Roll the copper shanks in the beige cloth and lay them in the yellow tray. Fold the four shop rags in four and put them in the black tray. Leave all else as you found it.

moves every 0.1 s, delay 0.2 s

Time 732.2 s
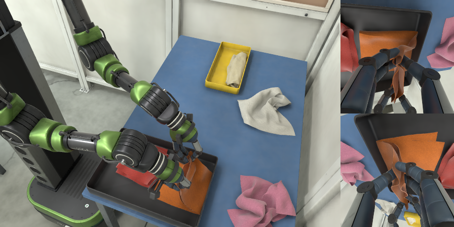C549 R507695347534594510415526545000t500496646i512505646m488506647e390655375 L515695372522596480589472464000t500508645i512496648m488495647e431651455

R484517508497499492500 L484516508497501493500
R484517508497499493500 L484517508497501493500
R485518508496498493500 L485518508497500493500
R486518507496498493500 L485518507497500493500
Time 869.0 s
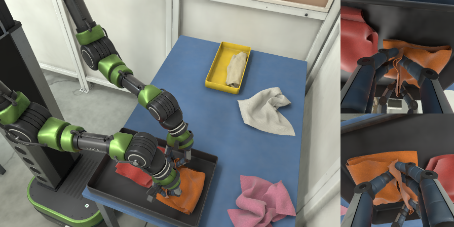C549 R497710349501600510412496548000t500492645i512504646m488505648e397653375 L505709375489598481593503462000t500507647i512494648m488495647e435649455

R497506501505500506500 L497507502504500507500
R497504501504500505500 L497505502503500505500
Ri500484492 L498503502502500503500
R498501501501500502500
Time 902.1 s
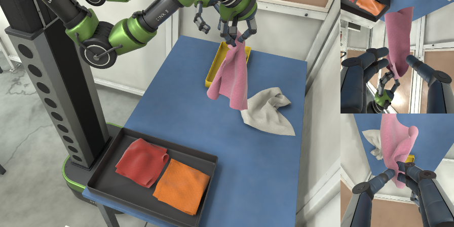C549 R547609416518595526403513521000t500489646i512504648m488504647e451611412 L538628462521550416597500524030t500524646i512477646m488477647e428622523

hold
hold
hold
hold
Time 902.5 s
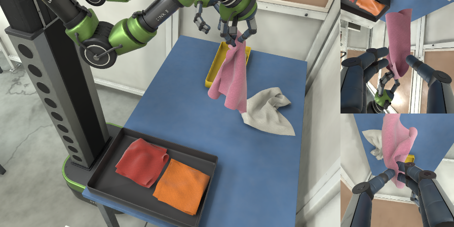C549 R547609416518595526403513521000t500489646i512504648m488504647e451611412 L538628462521550416597500524030t500524646i512477646m488477647e428622523

hold
hold
hold
hold
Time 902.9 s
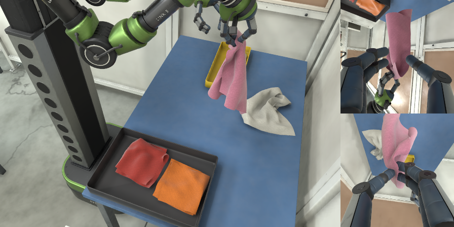C549 R547609416518595526403513521000t500489646i512504648m488504647e451611412 L538628462521550416597500524030t500524646i512477646m488477647e428622523

hold
hold
hold
hold
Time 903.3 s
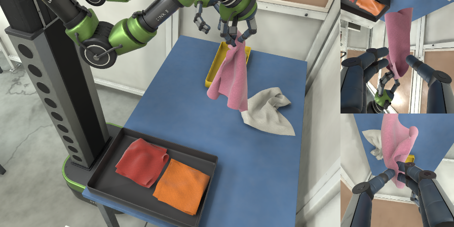C549 R547609416518595526403513521000t500489646i512504648m488504647e451611412 L538628462521550416597500524030t500524646i512477646m488477647e428622523

hold
hold
hold
hold
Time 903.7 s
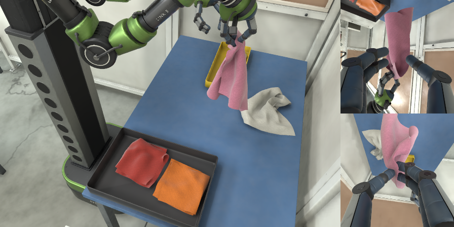C549 R547609416518595526403513521000t500489646i512504648m488504647e451611412 L538628462521550416597500524030t500524646i512477646m488477647e428622523

hold
hold
hold
hold
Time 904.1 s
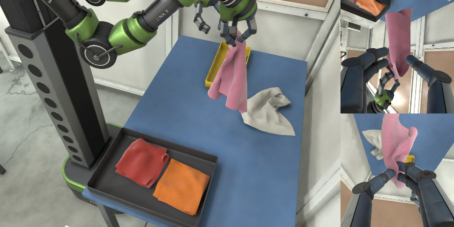C549 R547609416518595526403513521000t500489646i512504648m488504647e451611412 L538628462521550416597500524030t500524646i512477646m488477647e428622523

hold
hold
R499500500502500499500 L500497499499500499500
R499500501504500498500 L501496498498501499500
R499501501507500497500 L503493496496503499500
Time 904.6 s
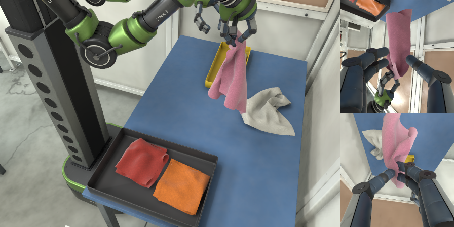C549 R547609416518595526403513521000t500489646i512504648m488504647e451611412 L538628462521550416597500524030t500524646i512477646m488477647e428622523

R498501501509500496500 L505491495494504499500
R499502500510500496500 L507489494494504499500
R498502501511500496500 L507489493493504499500
R499502500512500495500 L507489493493505499500
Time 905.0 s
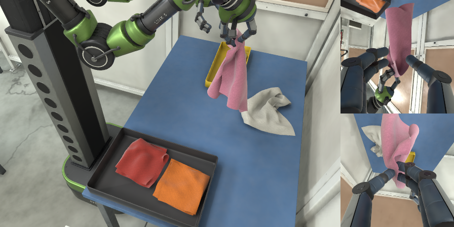C549 R547610417521593532403515521000t500489646i512504648m488504647e450612411 L539626461519547414598500522030t500524646i512477646m488477647e429623522

R499502501512500495500 L507489493493505499500
R499502501512500495500 L507488494493505499500
R498502501512500495500 L507488493493505499500
R498502501511499495500 L506488493493505499500
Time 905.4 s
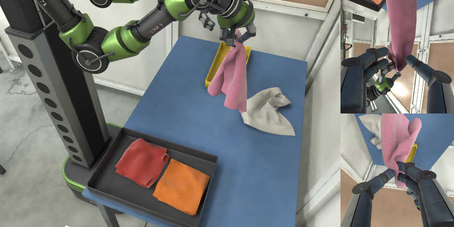C549 R548611417525587543404517523000t500489646i512504648m488504647e446614409 L542623458515540409599501516030t500524646i512477646m488477647e434623521

R499502501511500495500 L506488493493504499500
R499503501511500495500 L507488494493504499500
R499502501512500495500 L507489494493504499500
R499503501512500495500 L507489494493505499500
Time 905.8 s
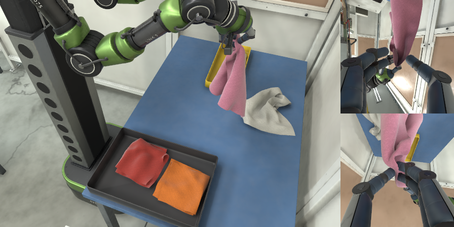C549 R548611418530579554405519525000t500489646i512504648m488504647e442616408 L544619456510533406599501511030t500524646i512477646m488477647e438624520

R499502501512500495500 L507489493493505499500
R499502501511500495500 L507488493493505499500
R499502501511500495500 L507489493494504499500
R498502501510500496500 L505490494495504499500
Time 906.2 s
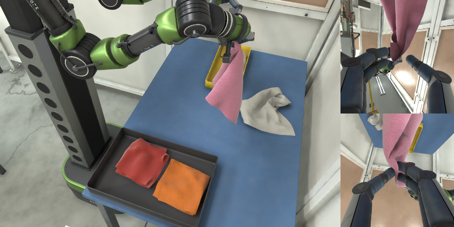C549 R548612418534570563406520528000t500489646i512504648m488504647e438617407 L547615454505525403600501506030t500524646i512477646m488477647e443624519

R498501501508500497500 L504492496496503499500
L501495497497502499500
hold
R499500500
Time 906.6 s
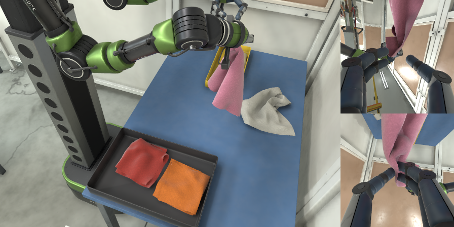C549 R548613419537560571407521530000t500489646i512504648m488504647e435618407 L549612452501519402600500501030t500524646i512477646m488477647e448624518

L499499500
hold
hold
hold
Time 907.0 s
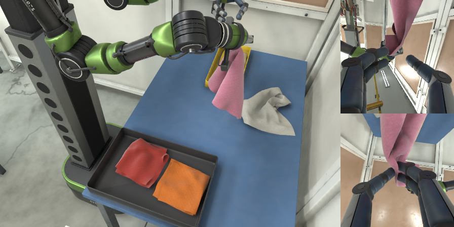C549 R548613419537559572407521531000t500489646i512504648m488504647e435619407 L549611451500517402600500500030t500524646i512477646m488477647e448624518

hold
hold
hold
hold
